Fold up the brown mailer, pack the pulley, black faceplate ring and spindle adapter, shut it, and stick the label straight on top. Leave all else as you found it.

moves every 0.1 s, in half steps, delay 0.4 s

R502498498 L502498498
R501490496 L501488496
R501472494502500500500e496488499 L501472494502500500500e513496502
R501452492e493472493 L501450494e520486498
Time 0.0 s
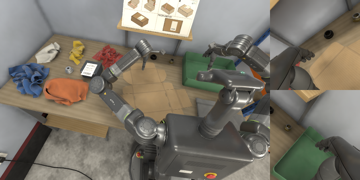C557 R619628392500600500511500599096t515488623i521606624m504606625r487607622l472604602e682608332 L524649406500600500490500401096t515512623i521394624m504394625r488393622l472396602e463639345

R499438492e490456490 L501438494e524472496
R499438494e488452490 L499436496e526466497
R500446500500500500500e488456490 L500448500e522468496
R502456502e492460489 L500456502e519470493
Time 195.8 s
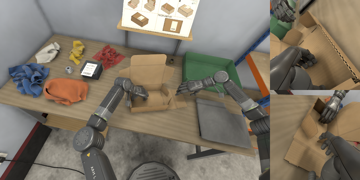C557 R597672357489599504401490497084t516517607i525628608m504605614r486594609l471584596e661632292 L517679350497599512401498487057t515489625i521417625m504417625r488417621l472415609e462636275

R496514501498504498500i500503498m500504501r500504501l499504500
R498514500498504498500i500504498m500504501r500504500l499503500 Li499491500
R498514502498502498500i500504498m500504500r500504500l499503500
R500512500498502498500i500503498m500504500r499504500l500503500
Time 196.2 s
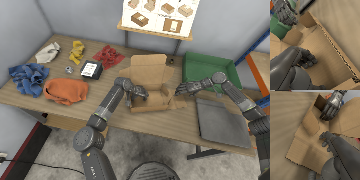C557 R597675357491600502400491499091t516517607i525632606m504614613r485606609l469594596e660633292 L517679350497599512401499487057t515489625i521418626m504417625r488417621l472415609e462636275

R500506500i501504497m500504500r499504500l500503500
Ri501504496m500504500r499504500l500503500
Rm500504500r500504500l499503500
Ri500502498m500504500r500503500l499503500
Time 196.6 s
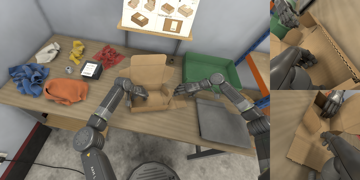C557 R596678357492600501400492501096t516517607i526637604m504619614r485611609l468598596e659634292 L517679350497599512401499487057t515489625i521418626m504417625r488417621l472415609e462636275

R498502498m500504500r500503500l499503500
R496514499499500506500m500504500r500503500l500503500 Li499491499
R491528497500500510500m500504500r500503500l500503499e499514494
R487530498500500510500m500504499r500503500l500503499
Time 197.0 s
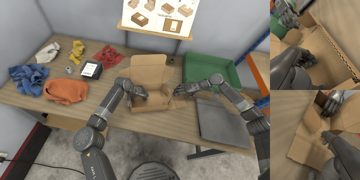C557 R596679357493600500400493502096t516517607i526640600m504624614r484616609l468601596e659635292 L517679350497599512401499487057t515489625i521418626m504417625r488417621l472415609e462636275

R483522497m500504499r500504500l499503499
R481510497m500505499r500504499
R481504497m500504499r500504499l499503499
R481504497m500504499r500504499 Li500493501
